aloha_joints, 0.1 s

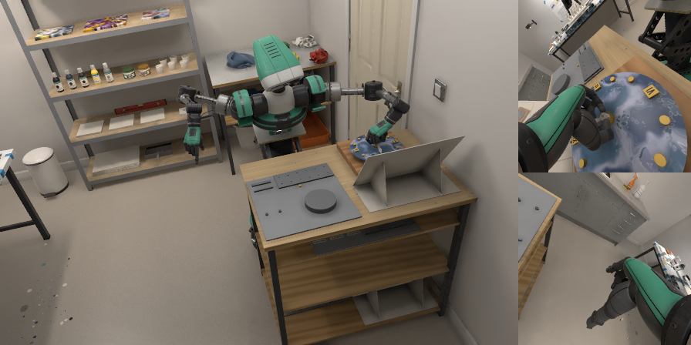R joints 70 121 -37 121 97 -69 32, 400 -476 178, -1 -1 -100, 94 -35 0, 70, tips 15 -12 123, 16 102 125, 6 44 74, -10 40 66, -22 39 60. L joints 98 75 -72 83 124 -96 -77, 486 376 79, -1 -1 -100, 1 100 -1, 7, tips 18 -31 107, 18 -61 108, 6 -45 63, -10 -43 56, -23 -42 52. Torso joints 160. Base. Camera 2096 -413 1246, -80 10 -59, 21 97 -12
[1.709, 1.306, -1.260, 1.449, 2.169, -1.669, -1.336, 0.07, 0.018, -0.031, 0.107, 0.018, -0.061, 0.108, 0.006, -0.045, 0.063, -0.010, -0.043, 0.056, -0.023, -0.042, 0.052, 1.224, 2.111, -0.652, 2.107, 1.691, -1.200, 0.557, 0.73, 0.015, -0.012, 0.123, 0.016, 0.102, 0.125, 0.006, 0.044, 0.074, -0.010, 0.040, 0.066, -0.022, 0.039, 0.060, 0.160, 0.000, 0.000, 0.000]

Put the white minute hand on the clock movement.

[1.708, 1.306, -1.260, 1.448, 2.169, -1.669, -1.337, 0.14, 0.017, -0.027, 0.106, 0.017, -0.066, 0.108, 0.006, -0.045, 0.066, -0.010, -0.042, 0.058, -0.022, -0.041, 0.053, 1.224, 2.110, -0.652, 2.107, 1.691, -1.200, 0.557, 0.73, 0.016, -0.012, 0.123, 0.015, 0.105, 0.124, 0.006, 0.044, 0.074, -0.010, 0.040, 0.066, -0.021, 0.039, 0.060, 0.160, 0.000, 0.000, -0.001]
